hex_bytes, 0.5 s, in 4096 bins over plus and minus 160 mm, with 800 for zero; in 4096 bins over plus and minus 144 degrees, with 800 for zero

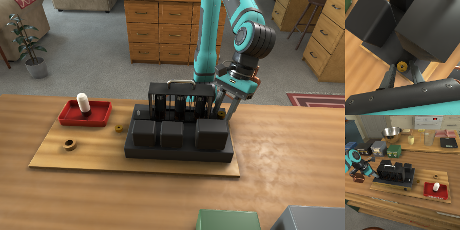R 163 468 524, -27 92 -27, -71 0 71, 35. Base. Camera 547, 1 68 74, 100 -2 0

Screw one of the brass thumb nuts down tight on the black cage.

80B7E4809763801973FF8800800800
